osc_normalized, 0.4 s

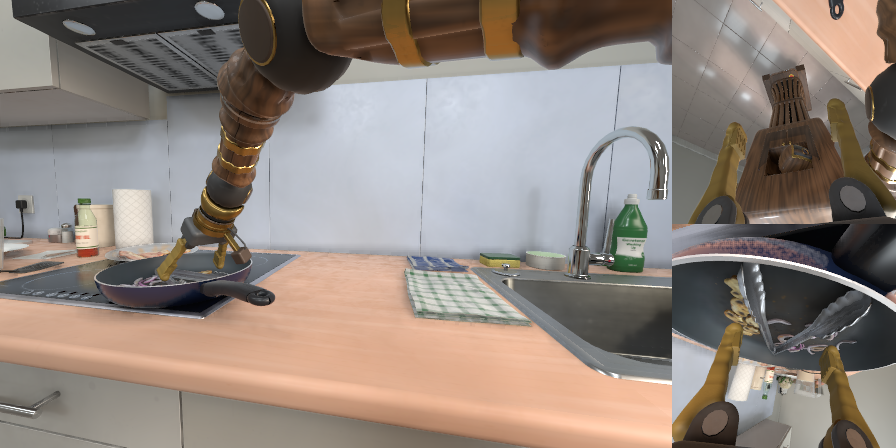R 755 -204 959, 63 14 -76, -22 98 0, 95. L 361 -48 1243, 0 1 -100, 0 -100 -1, 100. Camera 158 -61 1098, 74 -66 -9, -67 -75 1

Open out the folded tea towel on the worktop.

[-0.066, -0.014, 0.312, 0.000, 0.000, 0.000, -0.91, 0.000, 0.000, 0.000, 0.000, 0.000, 0.000, -1.00]
